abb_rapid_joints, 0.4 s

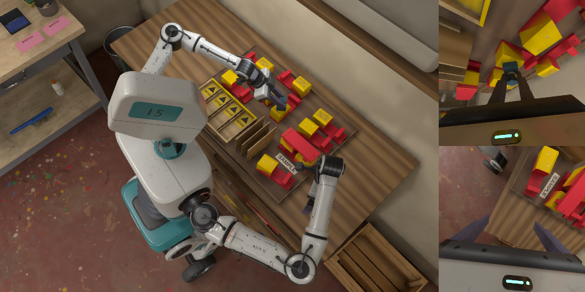R joints 101 65 -80 104 -80 108 -79, 418 -340 194, 0 0 -100, 87 50 0, 128. L joints 102 36 -107 98 81 -42 27, 599 55 122, 49 -42 -76, 66 75 0, 28. Torso joints 315. Base. Camera -70 -528 1458, 23 38 -90, 84 -54 -2
T_ROB_R: MoveAbsJ [101.4,65.1,-79.8,104.4,-79.6,108.5,-78.6], vmax, fine, tool0;
T_ROB_R: g_MoveTo 128.0;
T_ROB_L: MoveAbsJ [102.2,36.2,-106.6,97.8,80.8,-42.1,27.4], vmax, fine, tool0;
T_ROB_L: g_MoveTo 27.7;
Set_torso [315.4];
Set_base [0.0,0.0,0.0];

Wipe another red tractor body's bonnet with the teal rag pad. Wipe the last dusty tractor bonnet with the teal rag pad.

T_ROB_R: MoveAbsJ [101.5,64.9,-79.8,104.2,-79.6,108.6,-78.6], vmax, fine, tool0;
T_ROB_L: MoveAbsJ [101.8,31.2,-104.5,81.1,89.6,-44.6,18.0], vmax, fine, tool0;
T_ROB_L: g_MoveTo 24.0;
Set_base [0.1,0.0,0.0];
